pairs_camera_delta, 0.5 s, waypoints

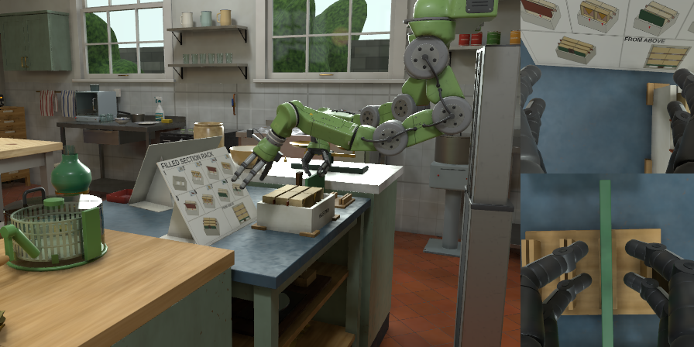R 229 -5 2159, -20 94 -26, -90 -8 43, 34, tips 18 -25 147, 18 25 147, -18 25 147, -18 -25 147. L -36 14 1644, -52 77 38, 41 -17 90, 126, tips 18 71 147, 18 -71 146, -18 -74 146, -18 74 147. Base. Camera 520, 0 -98 -18

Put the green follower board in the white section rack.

R: position x=+0 y=+0 z=+0 rotation rx=+0.3 ry=+0.1 rz=+0.1 grip=-10 thumb thumb_x=+0 thumb_y=+5 thumb_z=+0 index index_x=+0 index_y=-6 index_z=+0 middle middle_x=+0 middle_y=-5 middle_z=+0 ring ring_x=+0 ring_y=+6 ring_z=+0 | L: position x=+0 y=+0 z=-1 index index_x=+0 index_y=+0 index_z=+0 middle middle_x=+0 middle_y=+0 middle_z=+1 ring ring_x=+0 ring_y=+1 ring_z=+0 | base forward=+0 left=+0 turn_left=+0.0
